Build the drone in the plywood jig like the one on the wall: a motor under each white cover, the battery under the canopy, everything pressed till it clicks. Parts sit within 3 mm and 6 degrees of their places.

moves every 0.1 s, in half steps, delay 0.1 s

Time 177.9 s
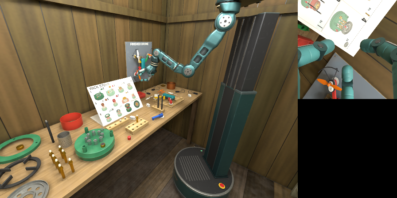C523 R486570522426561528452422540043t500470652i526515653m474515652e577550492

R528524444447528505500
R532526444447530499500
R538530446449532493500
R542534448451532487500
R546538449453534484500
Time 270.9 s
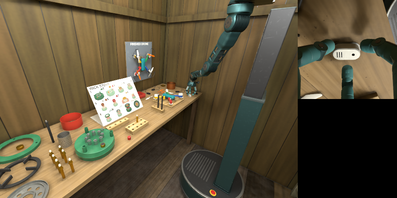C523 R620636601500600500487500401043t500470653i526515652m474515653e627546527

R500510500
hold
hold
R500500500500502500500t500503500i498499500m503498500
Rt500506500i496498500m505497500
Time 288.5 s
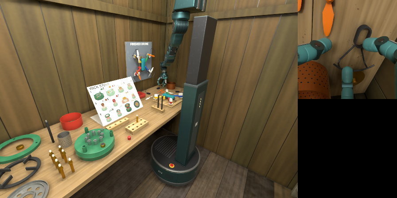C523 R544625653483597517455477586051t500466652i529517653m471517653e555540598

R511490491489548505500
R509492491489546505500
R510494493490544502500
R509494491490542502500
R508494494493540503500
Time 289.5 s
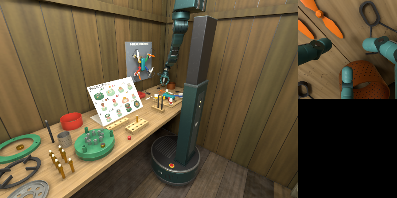C523 R550621650490599512535493593051t500466652i529517653m471517653e562541597

R509498500495542502500
R507498501495540502500
R503500503495538502500
R502502505494538501500
R499502507494538501500
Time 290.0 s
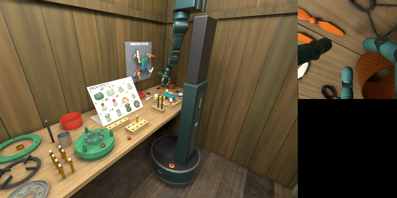C523 R551621650492599510568498573051t500466652i529517653m471517653e565542595

R493504508495538502500
R489506509495542502500
R487506510495546502500
R484508509495548502500
R481510511494550501500
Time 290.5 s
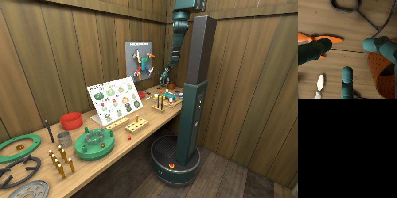C523 R549623653494600507592503539051t500466652i529517653m471517653e565543594

R479510512496550500500
R479510512496552500500
R477508513496552500500
R476510511496550500500
R476510511497550499500
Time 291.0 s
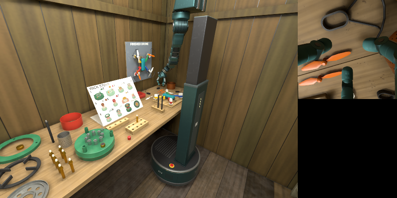C523 R543626656497600503600503491051t500466652i529517653m471517653e562545591

R479508512497550499500
R480508509497548499500
R480508509497546499500
R484508507497540499500
R485506505499534498500
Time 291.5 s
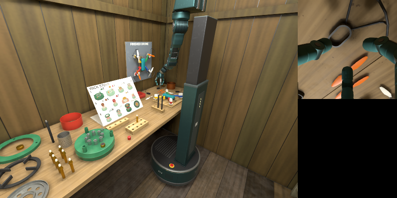C523 R537628659499600501586501449051t500466652i529517653m471517653e558547588

R488504503499530498500
R490504502499524498500
R495502502500514500500
hold
hold
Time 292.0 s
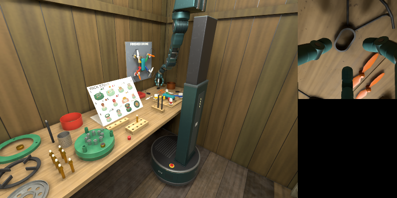C523 R535629659500600500575500434051t500466652i529517653m471517653e557548586

hold
hold
R499516503500502500500
R499532503
R499538503
R499536503
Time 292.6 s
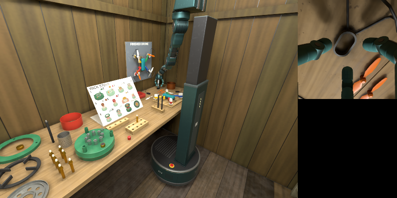C523 R535635660500600500575500434051t500466652i529517653m471517653e556545591

R500528500
R500518500
R502510499
hold
Rt500501500
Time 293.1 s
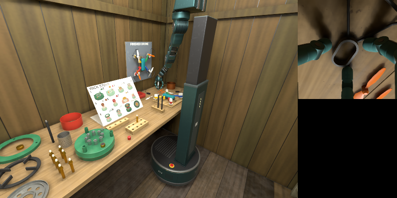C523 R535639660500600500575500434050t500466652i529517652m471517652e555541596

R499502498499500498500t500502500i498499500m502499500
Rt500504500i496497500m504497500
hold
Rt500504500i496497500m504498500
Rt500504500i496497500m504497500
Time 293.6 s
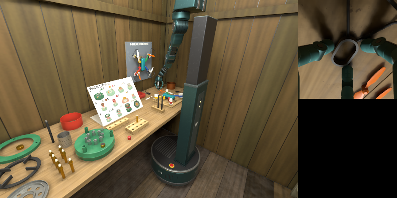C523 R535639660501600500575499434042t500470652i525515652m474515652e555541596

Rt500504500i496498500m504498500
Rt500504500i496498500m504498500
Rt500499500i499500500m502499500
Rt500502499i496497498m504497498
Rt500506497i491495496m508495496
Rt500507498
